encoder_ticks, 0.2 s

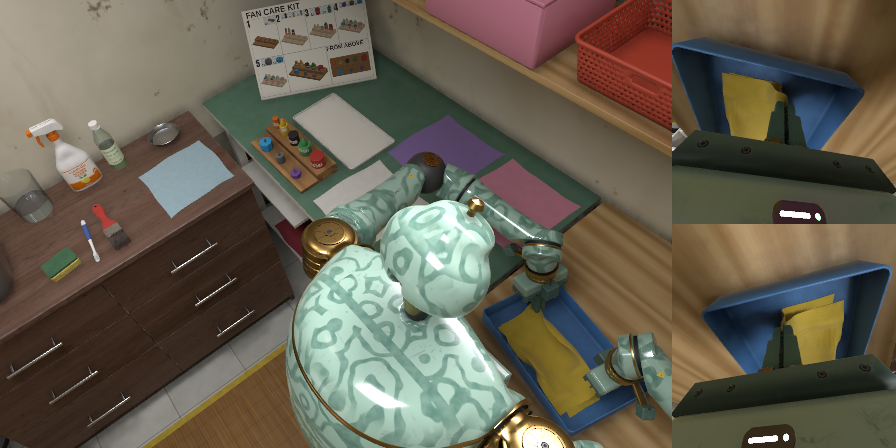R joints 83 54 -100 120 -131 80 -31, 401 -198 54, 2 14 -99, -98 22 1, 2. L joints 88 17 -103 93 -120 79 -48, 450 9 52, -3 -15 -99, 97 -22 0, 2. Torso joints 301. Base. Camera -167 -306 1237, 27 55 -79, 79 -59 -14
2998,2660,912,3415,562,2962,1694,2,3051,2243,880,3108,685,2946,1503,2,301,0,0,2048

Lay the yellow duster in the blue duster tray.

2981,2645,912,3365,567,2937,1673,0,3032,2223,877,3050,691,2929,1473,0,301,0,0,2048
